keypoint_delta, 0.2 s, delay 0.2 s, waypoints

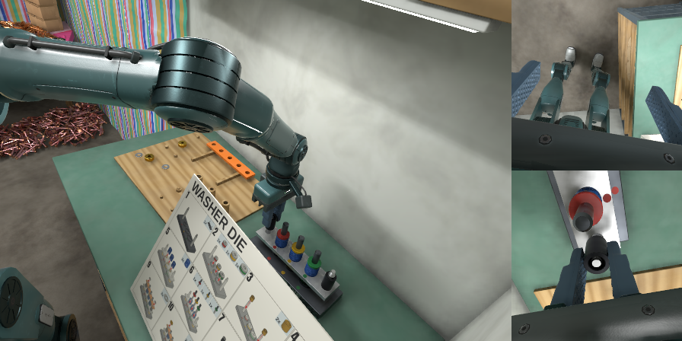R 104 535 504, 0 100 1, -75 1 -66, 23. L -683 199 700, 0 100 0, 94 0 33, 110. Base. Camera 637, 8 62 78, 99 -12 0

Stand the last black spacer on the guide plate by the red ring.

R500519501493501493506500505 L500500500 B499500500
